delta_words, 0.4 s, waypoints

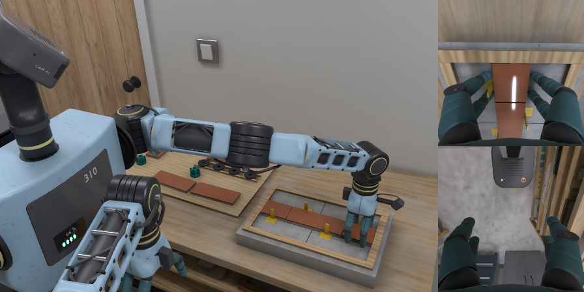R -161 620 526, 0 100 0, 48 0 88, 112, tips 19 -66 131, 19 66 131, -19 66 131, -19 -66 131. L 306 776 823, 0 100 0, -48 0 -88, 60, tips 19 38 131, 19 -38 131, -19 -38 131, -19 38 131. Base. Camera 832, -4 52 86, 100 7 0

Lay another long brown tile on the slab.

R right 0 L up 10 open 8t500505500i500495500m500495500r500505500 B500500500
